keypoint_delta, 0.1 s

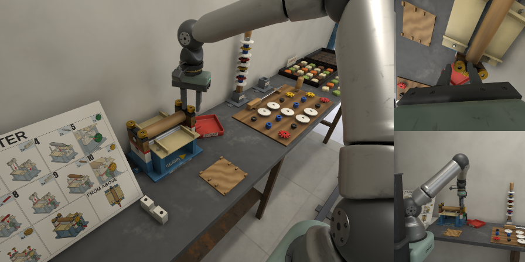R -11 391 627, 0 100 0, -95 0 31, 36. Base. Camera 569, 1 62 78, 100 -2 0

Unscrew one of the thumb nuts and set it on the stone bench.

R500500499496500490504500510 B500500500
